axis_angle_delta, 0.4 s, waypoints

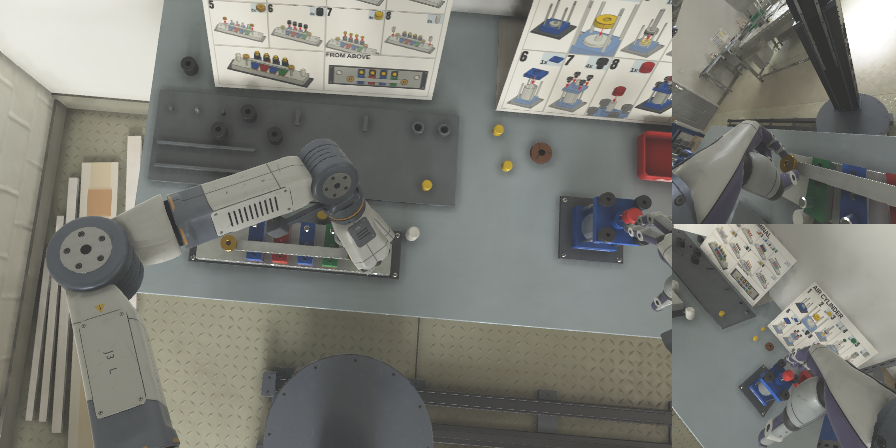R 440 -374 233, 0 0 -100, 95 30 0, 96, tips 15 -12 123, 21 106 124, 4 106 125, -13 107 122, -28 104 102. L 435 47 98, 0 0 -100, 75 66 0, 9, tips 20 -30 124, 15 -65 125, 7 -44 66, -10 -40 58, -21 -39 53. Camera 325 86 1078, 16 0 -99, 9 -100 1

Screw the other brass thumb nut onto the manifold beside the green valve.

right position: 0.0 0.0 0.0; thumb: 0.0 0.0 0.0; index: 0.0 0.0 0.0; middle: 0.0 0.0 0.0; ring: 0.0 0.0 0.0; little: 0.0 0.0 0.0
left position: -0.1 0.0 0.0; rotation: 0.02 0.00 -1.00 18.4; gripper: 0.0; thumb: -0.2 -3.3 -1.5; index: 0.7 3.5 -1.7; middle: 0.0 -0.1 -0.3; ring: -0.1 -0.2 -0.3; little: 0.0 -0.1 -0.1
